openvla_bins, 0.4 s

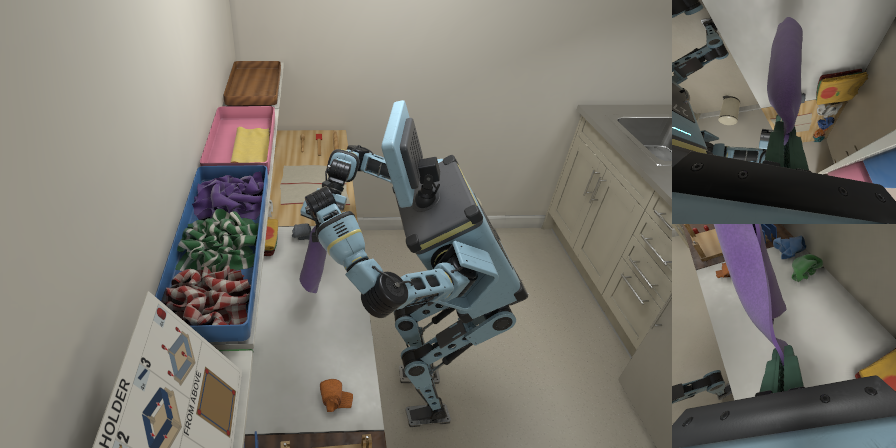R -50 4 1773, -31 95 -6, -95 -30 10, 3. L -51 -8 1567, -4 25 97, -93 -36 5, 3. Base. Camera 1348, 2 -78 -62

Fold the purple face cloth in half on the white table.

120 111 131 157 116 134 11 124 140 129 164 127 107 11 128 128 128
